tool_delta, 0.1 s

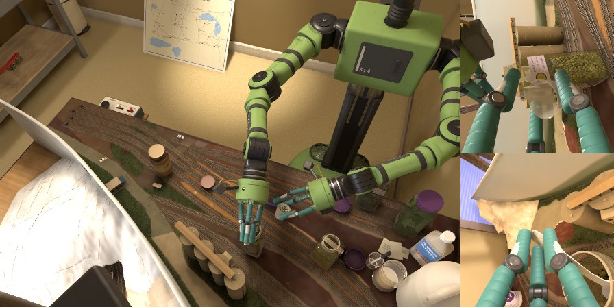R -6 843 297, -15 36 -92, -82 47 32, 15. L 92 901 404, -93 33 -16, 18 80 58, 41. Camera 1069, -5 83 55, 100 6 0

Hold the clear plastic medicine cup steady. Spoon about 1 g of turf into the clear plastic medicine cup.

R527484496498497499497 L500500500500500500498
